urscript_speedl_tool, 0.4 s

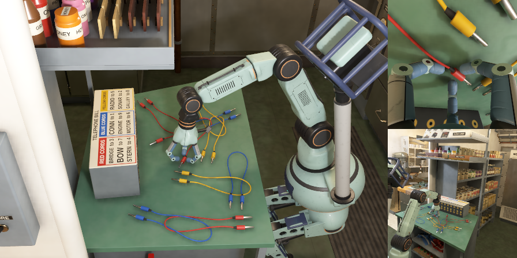R -21 1109 1121, -8 99 -11, -8 -12 -99, 30, tips 0 -23 133, 20 11 133, -20 12 133. Base. Camera 1112, 1 65 76, 100 -2 0

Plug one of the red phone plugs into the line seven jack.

speedl(in_tool([-0.026, -0.010, -0.083, 0.00, -0.01, 0.06]), a=5)
rq_move(204)
set_thumb([0.000, 0.003, -0.001])
set_index([-0.003, 0.000, -0.001])
set_middle([0.000, 0.000, 0.000])
set_base([0.000, 0.000, 0.000])
